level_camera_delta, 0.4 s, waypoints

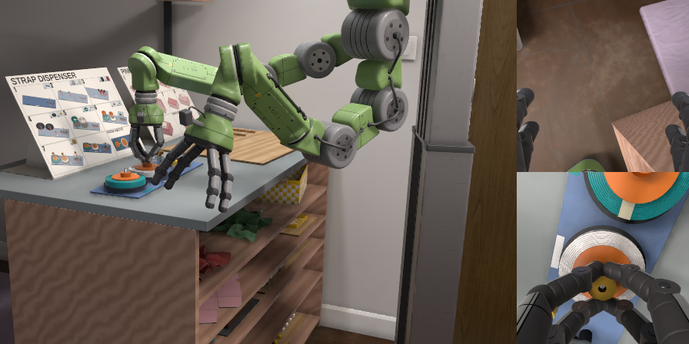R -297 381 1666, 0 100 1, -100 0 -1, 0, tips 19 -5 147, 18 7 146, -18 3 146, -18 -4 146. L -119 316 1100, -33 91 -26, -75 -8 66, 126, tips 18 74 147, 18 -74 147, -18 -74 147, -18 74 147. Base. Camera 449, 1 24 97, 100 -3 0

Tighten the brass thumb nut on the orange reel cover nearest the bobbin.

R499500499500511500519t499488499i500512500m500515500r500484501 L500500500 B500500500
